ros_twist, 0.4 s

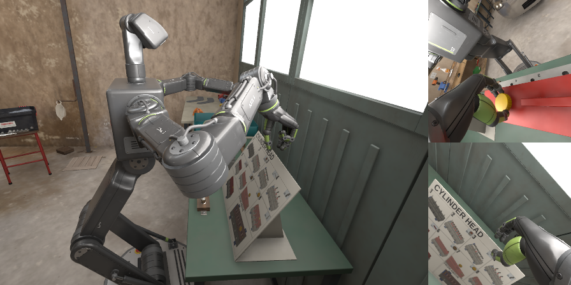R 413 -326 1135, -1 0 -100, 100 1 -1, 25, tips 15 27 124, 24 67 126, 6 67 125, -10 40 66, -21 39 60. L 433 165 1012, 6 -19 -98, 97 26 1, 37, tips 15 -20 124, 24 -72 125, 6 -72 125, -10 -43 55, -22 -42 50. Base. Camera 35 -831 1403, 30 86 -40, 95 -31 3

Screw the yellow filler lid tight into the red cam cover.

right_twist: {linear: {x: 0.000, y: 0.001, z: 0.000}, angular: {x: 0.00, y: 0.00, z: 0.00}}
right_gripper: {position: 0.025}
right_thumb: {thumb_x: 0.000, thumb_y: 0.000, thumb_z: 0.000}
right_index: {index_x: 0.000, index_y: 0.000, index_z: 0.000}
right_middle: {middle_x: 0.000, middle_y: 0.000, middle_z: 0.000}
right_ring: {ring_x: 0.000, ring_y: 0.000, ring_z: 0.000}
right_little: {little_x: 0.000, little_y: 0.000, little_z: 0.000}
left_twist: {linear: {x: 0.000, y: 0.001, z: 0.000}, angular: {x: 0.00, y: 0.00, z: 0.00}}
left_gripper: {position: 0.024}
left_thumb: {thumb_x: 0.013, thumb_y: 0.053, thumb_z: 0.012}
left_index: {index_x: 0.003, index_y: -0.028, index_z: 0.005}
left_middle: {middle_x: -0.002, middle_y: -0.025, middle_z: 0.007}
left_ring: {ring_x: 0.000, ring_y: 0.000, ring_z: 0.000}
left_little: {little_x: 0.000, little_y: 0.000, little_z: 0.000}
cmd_vel: {linear: {x: 0.000, y: 0.000}, angular: {z: 0.000}}
